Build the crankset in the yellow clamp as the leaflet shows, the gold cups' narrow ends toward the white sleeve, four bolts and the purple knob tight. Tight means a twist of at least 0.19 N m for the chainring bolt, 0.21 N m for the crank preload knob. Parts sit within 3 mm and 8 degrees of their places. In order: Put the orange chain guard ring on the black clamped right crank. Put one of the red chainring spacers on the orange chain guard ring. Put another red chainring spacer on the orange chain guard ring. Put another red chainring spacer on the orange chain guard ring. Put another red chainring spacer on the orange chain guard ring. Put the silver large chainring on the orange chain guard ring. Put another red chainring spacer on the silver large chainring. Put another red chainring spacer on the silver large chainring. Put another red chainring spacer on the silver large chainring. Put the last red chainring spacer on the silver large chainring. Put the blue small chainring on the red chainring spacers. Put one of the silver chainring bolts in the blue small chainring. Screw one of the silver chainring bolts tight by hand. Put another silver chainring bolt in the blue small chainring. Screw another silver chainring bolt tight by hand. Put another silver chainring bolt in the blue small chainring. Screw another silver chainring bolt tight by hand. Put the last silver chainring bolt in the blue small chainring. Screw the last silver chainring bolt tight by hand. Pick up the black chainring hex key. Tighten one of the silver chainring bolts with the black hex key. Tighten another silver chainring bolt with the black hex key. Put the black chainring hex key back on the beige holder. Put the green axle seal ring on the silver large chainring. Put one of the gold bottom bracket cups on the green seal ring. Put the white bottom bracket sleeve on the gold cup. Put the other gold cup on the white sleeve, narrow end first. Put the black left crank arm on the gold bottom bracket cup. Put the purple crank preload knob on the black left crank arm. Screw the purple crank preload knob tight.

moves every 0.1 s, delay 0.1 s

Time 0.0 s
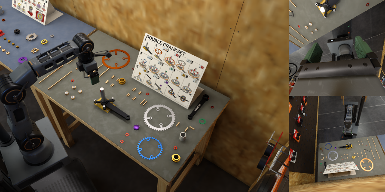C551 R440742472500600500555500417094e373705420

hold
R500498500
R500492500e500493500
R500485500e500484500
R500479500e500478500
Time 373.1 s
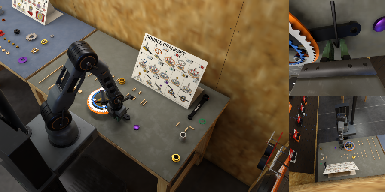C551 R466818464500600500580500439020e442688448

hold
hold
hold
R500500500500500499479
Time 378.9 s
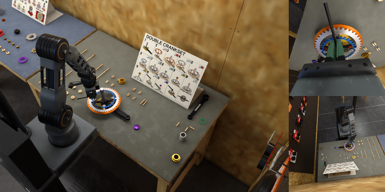C551 R430804489500600500477500597004e415679450

R500502501500515500500
R500502501500518500500
R500502501500519500500
R500502502500519501500
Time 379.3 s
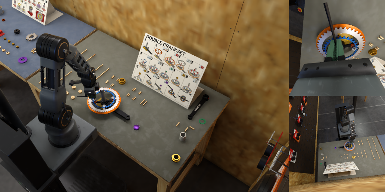C551 R430804490500600500498500600004e415679451

R500502502500519501500
R500502502500520500500
R500502502500520500500
R500502501501519500500
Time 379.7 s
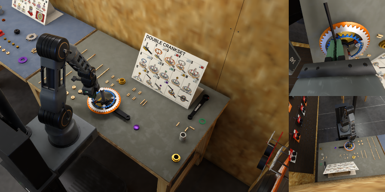C551 R430804490500600500526500597004e415679451

R500502501501519500500
R501502502500519500500
R501502502500519501500
R501501502501520501500
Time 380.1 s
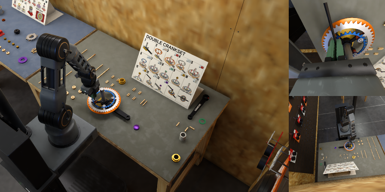C551 R430804491500600500551500586004e415679452

R501502501501520500500
R501502502500520500500
R501502502500519500500
R501502501500519500500
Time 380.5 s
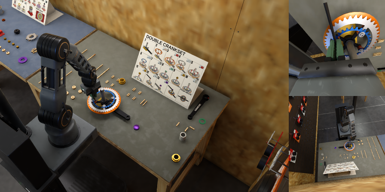C551 R430804491500600500576500565004e415680452

R501501501501519500500
R501501501501520500500
R501502501500520500500
R501502501500520500500
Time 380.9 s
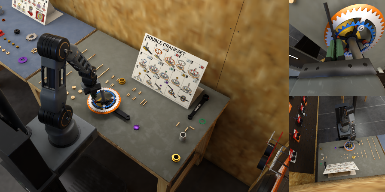C551 R431804491500600500589500545004e415680452

R501502501500520500500
R501501501501520500500
R502502501500519500500
R502502501500520500500
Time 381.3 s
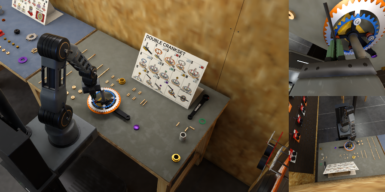C551 R431804492500600500598500518004e416680452

R502501501500520500500
R501501501501517500500
R501502501501512500500
R501502501500509500500
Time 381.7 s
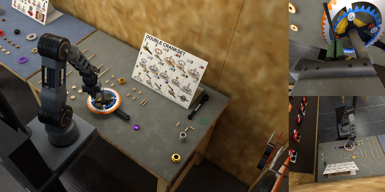C551 R432804492500600501600500493004e416680452

R501502501500508500500
R501501501500508500500
R501501501500507500500
R501502501500507500500
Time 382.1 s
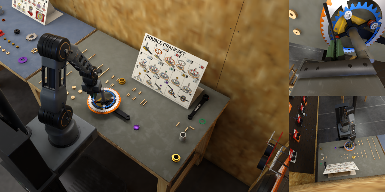C551 R432804492500600500599500483004e416680452

R501502501500508500500
R501502501500508500500
R501501501500508500500
R501502501500508500500
